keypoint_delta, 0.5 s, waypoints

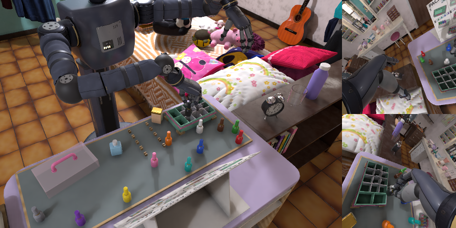R 90 668 784, 1 100 0, 98 -1 18, 6, tips 16 36 124, 24 57 126, 6 58 126, -10 42 57, -22 41 52. L 263 492 948, 0 100 0, -67 0 74, 96, tips 15 12 123, 21 -106 124, 4 -106 125, -13 -107 122, -28 -104 102. Base. Camera 831, 2 68 73, 100 -3 0

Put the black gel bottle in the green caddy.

R589509570507499501495499499t500508498i499497499m499494498r500500499l500500499 L500500500 B500500500
